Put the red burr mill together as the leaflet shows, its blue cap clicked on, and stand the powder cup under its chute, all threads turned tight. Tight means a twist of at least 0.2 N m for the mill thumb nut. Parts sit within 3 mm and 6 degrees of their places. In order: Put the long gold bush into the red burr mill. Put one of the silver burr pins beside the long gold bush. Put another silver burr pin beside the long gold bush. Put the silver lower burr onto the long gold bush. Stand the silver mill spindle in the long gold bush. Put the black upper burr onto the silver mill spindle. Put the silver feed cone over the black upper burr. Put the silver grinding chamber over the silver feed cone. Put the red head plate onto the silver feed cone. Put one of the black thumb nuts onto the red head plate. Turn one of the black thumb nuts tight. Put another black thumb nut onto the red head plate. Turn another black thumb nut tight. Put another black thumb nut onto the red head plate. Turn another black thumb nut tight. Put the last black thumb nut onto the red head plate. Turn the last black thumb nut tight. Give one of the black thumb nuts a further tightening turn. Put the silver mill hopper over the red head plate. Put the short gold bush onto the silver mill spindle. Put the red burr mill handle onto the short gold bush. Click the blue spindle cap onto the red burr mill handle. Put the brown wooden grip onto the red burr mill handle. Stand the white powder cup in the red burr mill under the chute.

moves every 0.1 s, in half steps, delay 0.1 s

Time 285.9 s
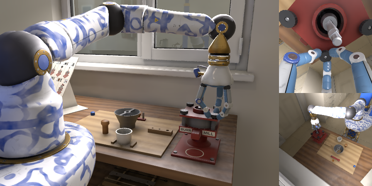C513 R559554418501600500597499478018t500483645i516508645m488511645e479486433

R500500502500602500500e500520506
R500500502502596500500
R500500502502576500500e500514504
R500500502500550500500
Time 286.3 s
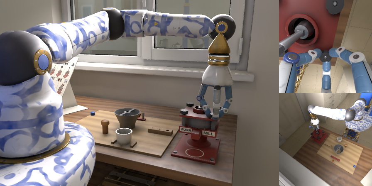C513 R559554418500600500562500422018t500483645i516507645m488510645e479489434

R500500504500538500500i473490483m520480483
R500500502500534500500
R500500502500526500500i472492483m519477483
R500500502500518500500i472493484m518475483
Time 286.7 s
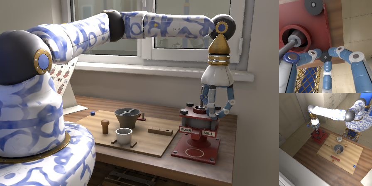C513 R559554418500600500541500409018t500483645i516505645m489513645e479490435

R500500502500514500500
R498500502500512500500i472496484m517473482e498508502
R498500500500512500500
R498500500500512500500
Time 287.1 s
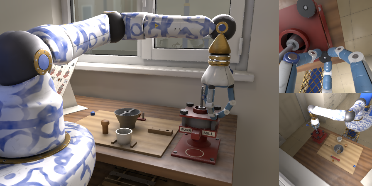C513 R559554418500600500531500405018t500483645i515506645m489513645e479491435

R498500502500512500500i472496485m517471482
R498500502500512500500i476493485m516471482
R498500502500512500500
R498500502500514500500i478490486
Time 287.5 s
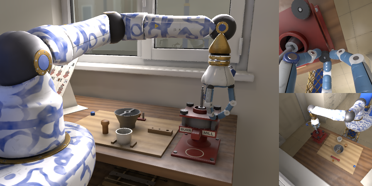C513 R559554418500600500523500403018t500482645i512511644m488512645e479491435

R498500502500514500500
R498500502500512500500
R498500502500512500500i479490487m516471481
R498500504500512500500
